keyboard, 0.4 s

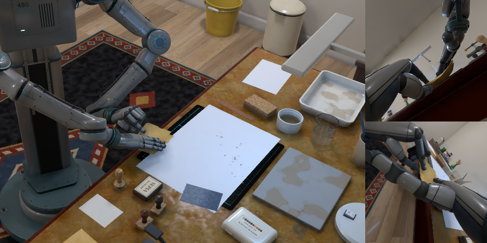R -74 1128 1151, 24 97 -9, 82 -16 54, 93, tips 123 8 34, 27 141 91, 5 150 97, -17 141 93, -39 120 81. L -61 1095 1257, 77 31 -55, -27 95 17, 0, tips 16 -40 123, 17 -55 121, 6 -37 87, -9 -32 79, -18 -32 70. Camera 1104, 4 64 77, 100 -7 0

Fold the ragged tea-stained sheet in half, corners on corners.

L> z21 thumb 0 21 0 index -3 -21 3
